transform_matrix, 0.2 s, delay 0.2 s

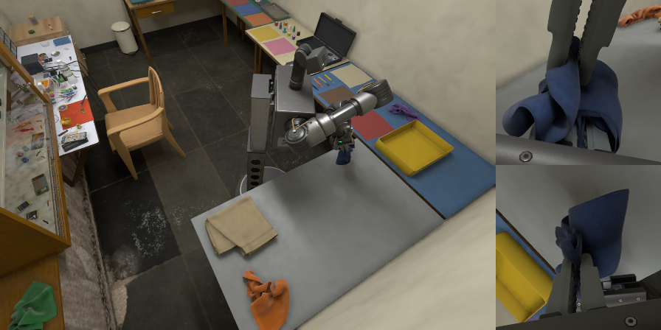R 395 -85 950, 53 -6 -84, -84 10 -54, 6. L 403 -104 899, -11 -98 -14, -85 17 -50, 5. Base. Camera -115 -977 2038, -3 56 -83, 100 7 1
right matrix: -0.114 -0.838 0.534 0.395 -0.993 0.097 -0.060 -0.085 -0.001 -0.538 -0.843 0.950; gripper: 0.006
left matrix: -0.515 -0.849 -0.115 0.403 -0.063 0.171 -0.983 -0.104 0.855 -0.500 -0.141 0.899; gripper: 0.005
base: 0.000 0.000 0.000

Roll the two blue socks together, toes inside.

right matrix: -0.112 -0.841 0.530 0.394 -0.994 0.094 -0.061 -0.084 0.002 -0.533 -0.846 0.950; gripper: 0.005
left matrix: -0.568 -0.816 -0.110 0.407 -0.054 0.171 -0.984 -0.104 0.821 -0.553 -0.141 0.900
